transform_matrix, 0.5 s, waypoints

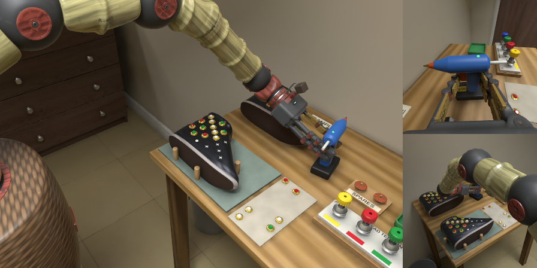R 870 -131 84, 34 -82 -45, -92 -38 0, 46. Camera 226 -577 694, 38 68 -63, 88 -48 0
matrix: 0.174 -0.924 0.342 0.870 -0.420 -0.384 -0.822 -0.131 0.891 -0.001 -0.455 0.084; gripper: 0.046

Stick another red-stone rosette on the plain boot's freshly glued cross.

matrix: 0.177 -0.923 0.342 0.869 -0.423 -0.385 -0.820 -0.130 0.889 0.000 -0.458 0.082; gripper: 0.066
